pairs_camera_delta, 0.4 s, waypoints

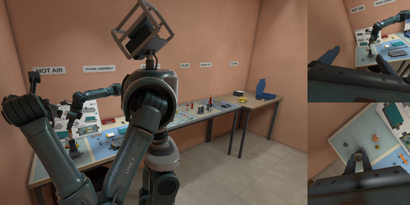R -531 155 946, -42 88 22, -13 -30 95, 20. L -388 18 501, -54 1 84, 81 29 51, 110. Base. Camera 637, 0 -96 -29

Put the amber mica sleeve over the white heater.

R: position x=+0 y=+34 z=+9 grip=-2 | L: position x=+0 y=+0 z=+0 | base forward=+0 left=+0 turn_left=+0.0
